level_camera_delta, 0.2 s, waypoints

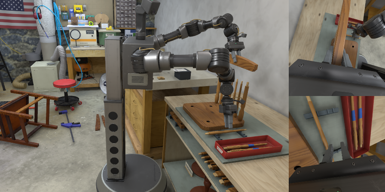R 495 591 1082, 8 93 -36, 21 -37 -91, 24. L 601 273 1366, 12 83 -54, -98 0 -22, 24. Base. Camera 680, 1 36 93, 100 -2 0

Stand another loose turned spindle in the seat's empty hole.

R484504537485500497500 L499499501500500500476 B500500500
